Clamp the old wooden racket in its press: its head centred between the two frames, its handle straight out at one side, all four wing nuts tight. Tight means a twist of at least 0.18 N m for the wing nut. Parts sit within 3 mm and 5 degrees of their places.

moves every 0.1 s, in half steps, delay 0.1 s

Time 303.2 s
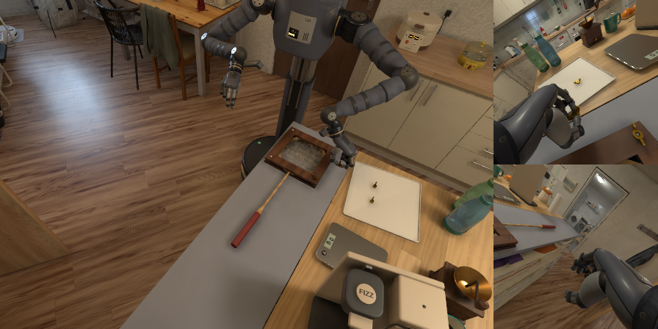C550 R490702506492593463480462410042t515518624i524575626m506575626r490540566l478539559e456687613 L602724441497597478416510554003t518467606i519442608m507455563r490457556l478458551e654647489

L403498527505492503500e419516476
L415502525509494503500e426514482
L407504526513494504500e412506483
L393504529513492502500e398508487
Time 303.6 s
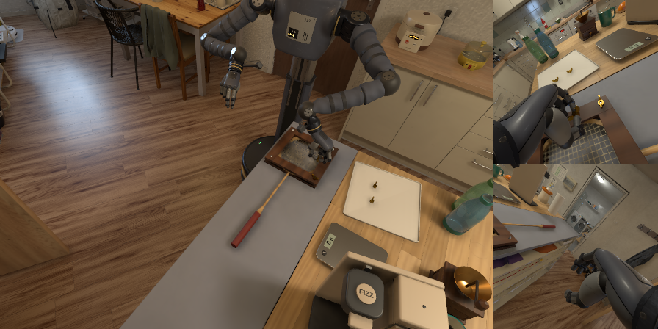C550 R490702506492593463480462410042t515518624i524575626m506575626r490540566l478539559e456687613 L581724447495598482413505550003t518467606i519442608m507455563r490457556l478458551e636650483

L384506530514490500500e386514496
L380508533516490497500
L380508533513490496500
L388510532513492496500
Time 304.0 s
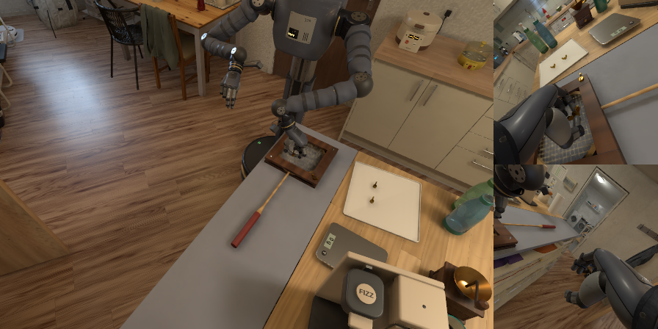C550 R490702506492593463480462410042t515518624i524575626m506575626r490540566l478539559e456687613 L555725454497600493410501543003t519467606i519442608m507455563r490457556l478458551e611653482

L409510526512494498500
L434506518506494499500
L467502510
L492500503500500500500
